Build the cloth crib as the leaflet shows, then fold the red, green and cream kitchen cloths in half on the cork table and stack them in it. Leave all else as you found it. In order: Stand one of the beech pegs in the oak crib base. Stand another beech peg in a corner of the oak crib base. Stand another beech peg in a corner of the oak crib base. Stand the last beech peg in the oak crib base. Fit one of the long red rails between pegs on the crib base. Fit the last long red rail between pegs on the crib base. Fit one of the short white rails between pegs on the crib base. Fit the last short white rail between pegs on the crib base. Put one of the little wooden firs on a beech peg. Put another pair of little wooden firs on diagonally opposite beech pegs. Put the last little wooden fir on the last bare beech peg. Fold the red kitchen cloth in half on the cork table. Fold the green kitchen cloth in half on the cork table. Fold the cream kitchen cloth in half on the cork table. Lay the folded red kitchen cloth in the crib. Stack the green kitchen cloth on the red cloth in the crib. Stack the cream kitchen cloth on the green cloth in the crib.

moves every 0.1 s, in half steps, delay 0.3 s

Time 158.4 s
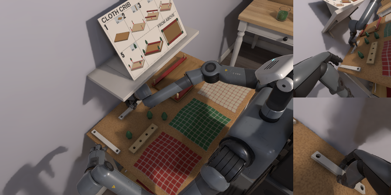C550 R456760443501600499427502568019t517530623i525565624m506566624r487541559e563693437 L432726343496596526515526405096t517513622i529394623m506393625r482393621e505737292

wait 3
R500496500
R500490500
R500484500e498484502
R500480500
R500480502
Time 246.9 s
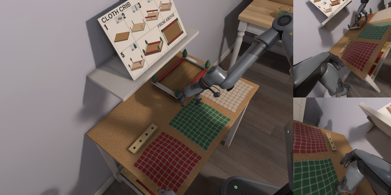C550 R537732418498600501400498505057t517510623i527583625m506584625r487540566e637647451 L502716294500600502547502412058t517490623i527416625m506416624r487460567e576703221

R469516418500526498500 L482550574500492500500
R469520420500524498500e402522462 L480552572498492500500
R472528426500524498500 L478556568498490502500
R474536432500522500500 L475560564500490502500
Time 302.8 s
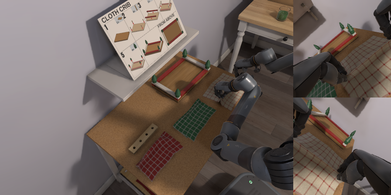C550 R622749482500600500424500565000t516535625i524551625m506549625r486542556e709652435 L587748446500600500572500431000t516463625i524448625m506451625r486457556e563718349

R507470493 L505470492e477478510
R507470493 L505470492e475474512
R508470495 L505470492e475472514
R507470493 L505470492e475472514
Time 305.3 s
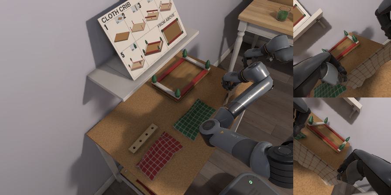C550 R627727477500600500424500565000t516535625i524551625m506549625r486542556e720643425 L592726440500600500572500431000t516463625i524448625m506451625r486457556e550700357

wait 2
R498502504 L496504502
R495506508 L492506505
R491510513 L489510509
R487514513 L485514511
R485518515 L483518513
R483518517 L481520514
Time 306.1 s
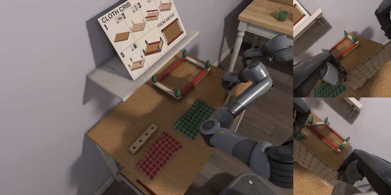C550 R626728478500600500424500565000t516535625i524551625m506549625r486542556e719643426 L591727441500600500572500431000t516463625i524448625m506451625r486457556e550700357

R483520517 L481522514
R485522515 L483524513
R487524515 L485524513
R489524515 L487524511
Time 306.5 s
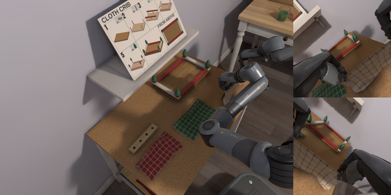C550 R623731480500600500424500565000t516535625i524551625m506549625r486542556e715644429 L588730444500600500572500431000t516463625i524448625m506451625r486457556e550700356

R487526513 L485526511
R487524515 L485526511
R485524515 L483524513
R485522515 L483524513
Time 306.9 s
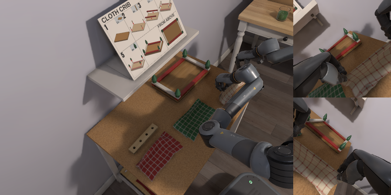C550 R620736483500600500424500565000t516535625i524551625m506549625r486542556e711646433 L585735446500600500572500431000t516463625i524448625m506451625r486457556e550701356

R485522515 L483524513
R485522515 L483524513
R485524515 L485524511
R487524515 L485524511
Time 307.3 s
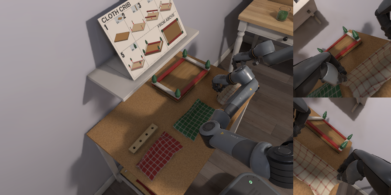C550 R617741486500600500424500565000t516535625i524551625m506549625r486542556e707649436 L582740449500600500572500431000t516463625i524448625m506451625r486457556e550702356

R485522515 L483524513
R485522515 L483524513e500496504
R485524517 L483524513
R485522517 L483524513
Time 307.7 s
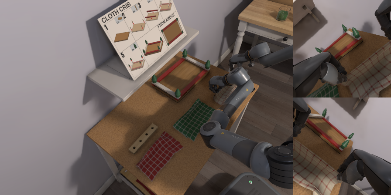C550 R614747489500600500424500565000t516535625i524551625m506549625r486542556e701653439 L579745453500600500572500431000t516463625i524448625m506451625r486457556e551702356

R485522515 L485524513
R487522515 L485522511
R487520513e477512508 L485520509
R491516511e480504506 L489516509
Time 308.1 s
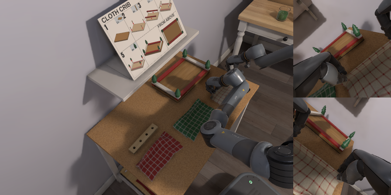C550 R611751493500600500424500565000t516535625i524551625m506549625r486542556e696656441 L576750456500600500572500431000t516463625i524448625m506451625r486457556e552702357

R495510508e488504503 L491512507
R496506504e492506503 L494508503
R498504504e494508503 L496504500
R498502504 L498502500
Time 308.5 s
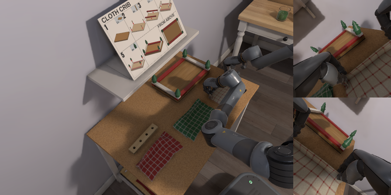C550 R608755495500600500424500565000t516535625i524551625m506549625r486542556e692657443 L573754458500600500572500431000t516463625i524448625m506451625r486457556e553702357

hold
hold
hold
R500500502t502515495i500494498m500495497r500500501 L496500500t502486495i499506498m500504497r500500501
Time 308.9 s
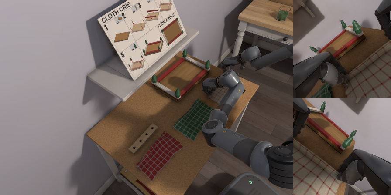C550 R608756495500600500424500565000t516535625i524551625m506549625r486542556e692658443 L573755459500600500572500431000t516463625i524448625m506451625r486457556e553702357

R498498504t501501498i501510502m500508499r500499504 L494498503t501500498i501492501m500491500r500501505
R495494506t501486499i502522501m500522500r500499505 L492496505t500516500i502481501m500477501r500503507
R495490506t500480499i502525499m500526500r500497507 L494492504t500522500i502478500m500474501r500501505
R494488503i502519498m500520500r500499507 L496488504t500520500m500481500r500500506
R496488500i501510498 L498486502t500510499i501490498m500491499r500500504
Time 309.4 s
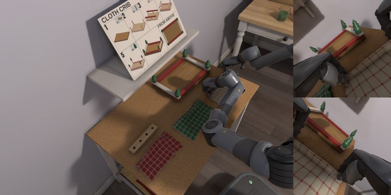C550 R607756496500600500424500565000t517535624i524552625m506551625r487542558e691658443 L572754459500600500572500431000t517463624i524446626m506449624r487458558e553702357

R498486498t500497500 L500486500
R502488496 L504488496
R507492493 L507492493i500499500
R509496491 L509496491
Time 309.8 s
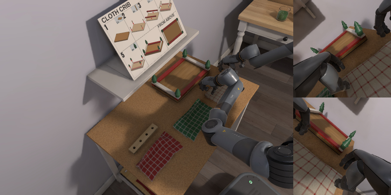C550 R606753497500600500424500565045t517516623i526577625m506577625r487540566e691656443 L571752460500600500572500430044t517484624i526424625m506423625r487459566e552701358

R511498489 L511498489
R513500489 L511500489
R513500489 L511502489
R511502489 L511502489
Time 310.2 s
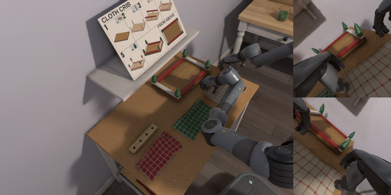C550 R608752496500600500424500565046t517515623i526578624m506578625r487540567e693655442 L572750459500600500572500430046t517485623i526422625m506422625r487459566e552701357

R511500489 L513500489
R511500489 L513500489
R511500487 L511500487
R513502489 L511500489e496498496
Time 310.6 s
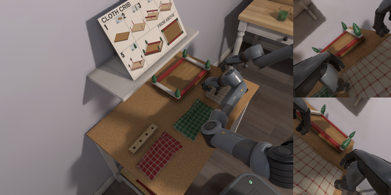C550 R610752493500600500424500565046t517515623i526578624m506578625r487540567e696655441 L575751456500600500572500430046t517485623i526422625m506422625r487459566e552702356

R511500491 L509500491
R507500491 L507500493
R505502494 L505502494
R504502496 L504500496
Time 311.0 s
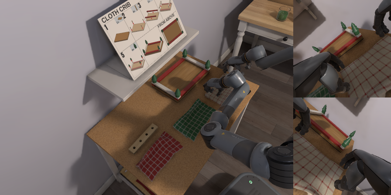C550 R613752491500600500424500565046t517515623i526578624m506578625r487540567e699655440 L577751454500600500572500430046t517485623i526422625m506422625r487459566e551703355

R502500498 L504500498
hold
hold
hold
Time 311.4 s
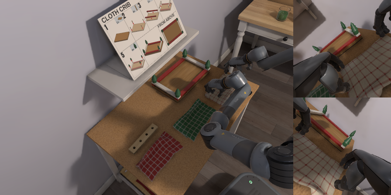C550 R614752490500600500424500565046t517515623i526578624m506578625r487540567e701655440 L579751453500600500572500431046t517485623i526422625m506422625r487459566e551703355

hold
R502504498 L500504498
R502508498 L500508498
R500512500 L500514500
R498516500 L500516500
R500520500 L500520500
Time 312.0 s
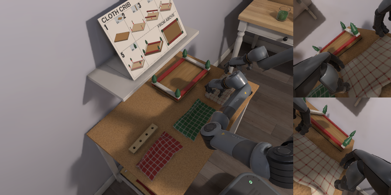C550 R614753489500600500424500565046t517515623i526578624m506578625r487540567e701656440 L579751452500600500572500430046t517485623i526422625m506422625r487459566e551704355

R500522500 L500522500
R500518500 L500520500
R500514500 L500516498
R500510500 L500510498
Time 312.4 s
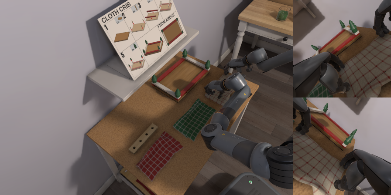C550 R614756489500600500424500565046t517515623i526578624m506578625r487540567e700658440 L579755452500600500572500430046t517485623i526422625m506422625r487459566e552705355

R500508500 L500508500
R500504500
R500504500 L500504500
hold
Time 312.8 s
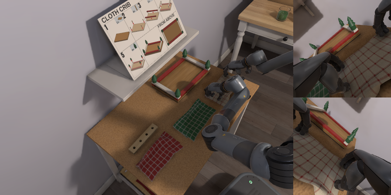C550 R614759489500600500424500565046t517515623i526578624m506578625r487540567e699661441 L579758452500600500572500430046t517485623i526422625m506422624r487459566e553706354

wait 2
R502502498 L502504498
R504502498 L504504498m500499501
R506502496 L506504496
R507502493 L509504491t500500501
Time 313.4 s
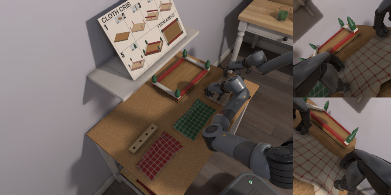C550 R614760489500600500424500565046t517515623i526578624m506578625r487540567e699661441 L579758452500600500572500430046t517485623i526422625m506422624r487459566e553706354

R509502491 L511504491
R511502491 L511506491m500502500
R511502493 L511506489
R509502493 L511506489t500501499m500503500
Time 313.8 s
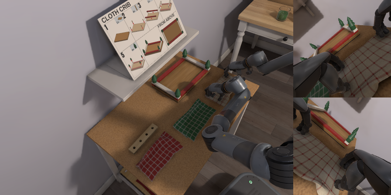C550 R616760488500600500424500565045t517516623i526578624m506578625r487540567e701661440 L580758451500600501572501431047t517484624i526422625m506420625r487459566e553707354

R509502491t500498501 L509506489m500503500
R509502491m500500499 L511506489
R509504491 L511504489m500504500
R509504491 L511504489e496500500
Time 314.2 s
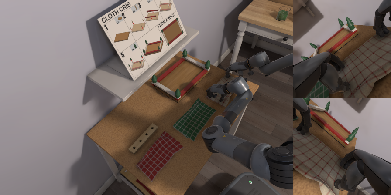C550 R618759486500600500424500565045t517516623i526578624m506578625r487540567e703661439 L582758449500600501572501430047t517484623i526422625m506420625r487459566e553707353

R509504493 L507506491
R508504495t500496500m500500501 L505506494
R506504496 L506504496
R504504496t499495500 L506504496
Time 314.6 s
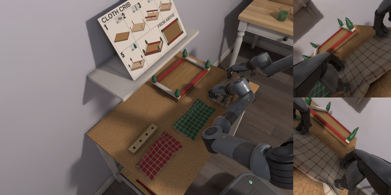C550 R619759485500600500424500565044t517518624i526578624m506578624r487540567e705661438 L584758448500600501572501430046t517485623i526422625m506422625r487459566e553708353

hold
hold
R502502500t500496500
L502506498
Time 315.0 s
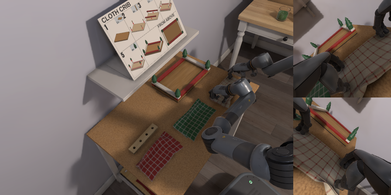C550 R620759484500600500424500565045t517516624i526578624m506578625r487540567e706661438 L585758447500600501572501430046t517485623i526422625m506422625r487459566e553708353

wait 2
R502502500 L502504498
R504502498 L504502496m500502499
R504502496t500498500 L504502496
R506502496 L505502494
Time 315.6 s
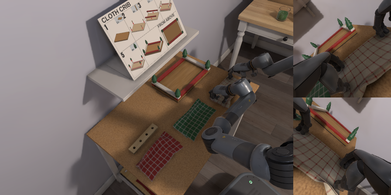C550 R620759484500600500424500565047t517514624i526578624m506578625r487540567e706661438 L585758447500600501572501430046t517485623i526422625m506422625r487459566e553708353

R507500493t500499500 L507500493
R509500493 L507500493m500500501
R507502493 L507500493m500499501
R505502494 L507502493
